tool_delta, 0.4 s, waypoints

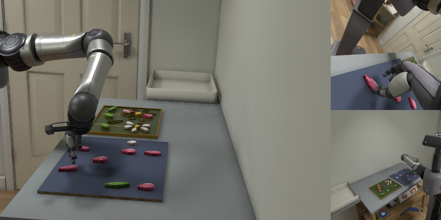R -241 473 1025, -1 100 0, -38 -1 92, 18, tips 13 18 104, 13 61 105, 5 36 63, -9 34 55. Base. Camera 520, 2 30 95, 100 -5 0

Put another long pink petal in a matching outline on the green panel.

R504490506501499505501t500500500i500500500m500500499r501500501 B500500500
